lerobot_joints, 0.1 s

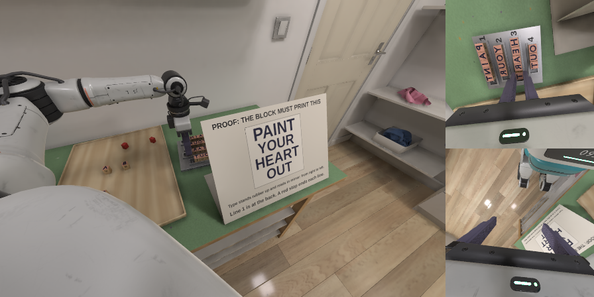R joints 155 31 -114 94 -36 101 -123, 343 -146 377, 0 0 -100, 0 100 0, 128. L joints 98 73 -101 102 -88 86 -11, 433 409 47, 1 0 -100, -63 -78 0, 19. Torso joints 289. Base. Head 34 43. Camera 139 46 464, 61 41 -68, 56 -83 0
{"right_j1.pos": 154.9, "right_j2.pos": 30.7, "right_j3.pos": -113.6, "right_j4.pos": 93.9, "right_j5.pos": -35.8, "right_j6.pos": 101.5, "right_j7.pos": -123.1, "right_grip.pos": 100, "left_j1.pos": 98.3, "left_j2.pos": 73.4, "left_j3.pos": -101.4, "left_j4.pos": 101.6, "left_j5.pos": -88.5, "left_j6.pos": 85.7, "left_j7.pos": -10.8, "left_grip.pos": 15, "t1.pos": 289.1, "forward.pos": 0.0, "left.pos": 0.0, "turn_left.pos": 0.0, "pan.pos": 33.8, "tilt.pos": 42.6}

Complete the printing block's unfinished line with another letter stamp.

{"right_j1.pos": 154.9, "right_j2.pos": 30.7, "right_j3.pos": -113.6, "right_j4.pos": 93.9, "right_j5.pos": -35.8, "right_j6.pos": 101.5, "right_j7.pos": -123.1, "right_grip.pos": 100, "left_j1.pos": 97.3, "left_j2.pos": 73.0, "left_j3.pos": -101.4, "left_j4.pos": 101.3, "left_j5.pos": -88.9, "left_j6.pos": 84.8, "left_j7.pos": -10.7, "left_grip.pos": 0, "t1.pos": 289.3, "forward.pos": 0.0, "left.pos": 0.0, "turn_left.pos": 0.0, "pan.pos": 33.7, "tilt.pos": 42.5}
